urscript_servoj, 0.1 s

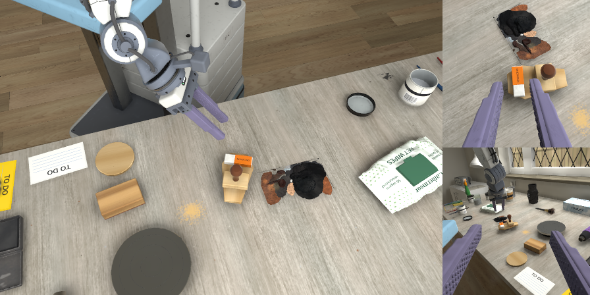R joints 10 32 121 73 92 37, 613 -6 324, -12 99 -10, 97 10 -21, 80. L joints 48 27 134 -91 32 -34, 438 554 154, -20 57 -80, 94 33 0, 31. Torso joints 684. Camera 788 749 690, -48 -26 -84, -47 88 -1
servoj([0.1673, 0.5649, 2.1137, 1.2686, 1.6115, 0.6509]) # right
rq_move(0) # right
servoj([0.8424, 0.4677, 2.3348, -1.5866, 0.5540, -0.5903]) # left
rq_move(157) # left
set_torso([0.684])

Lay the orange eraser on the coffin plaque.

halt
